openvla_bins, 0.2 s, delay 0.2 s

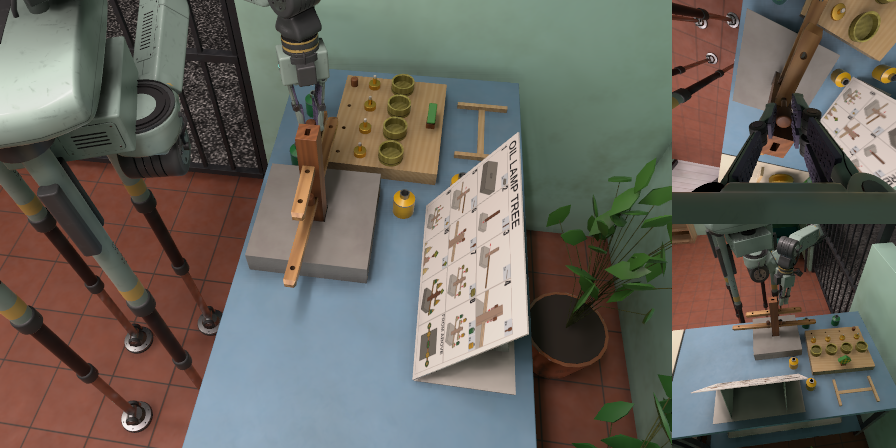R -50 -201 1043, 7 69 72, 98 -20 10, 19. Base. Camera 1033, -4 -58 -82

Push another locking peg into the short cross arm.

128 134 136 128 128 128 35 128 128 128
